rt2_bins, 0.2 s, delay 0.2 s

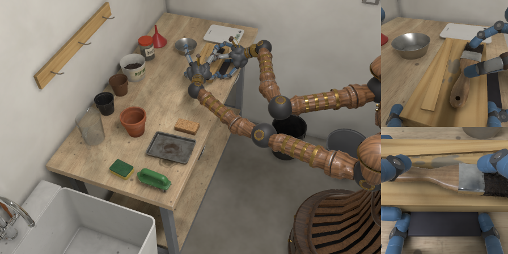R 896 -410 50, 85 0 -53, -37 -71 -60, 132, tips 0 -74 179, 73 0 178, 17 78 177, -78 -17 177. L 966 -318 115, 27 -95 -14, -65 -28 70, 195, tips 0 112 178, 111 0 178, 3 -122 173, -118 4 176. Camera 330 1256 1455, 28 -61 -74, -93 -37 -5

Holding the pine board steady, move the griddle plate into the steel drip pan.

0 127 128 128 128 128 128 129 128 140 126 109 128 125 130 106 126 150 126 126 128 128 128 128 128 128 0 128 128 128 128 128 128 127 131 129 130 127 129
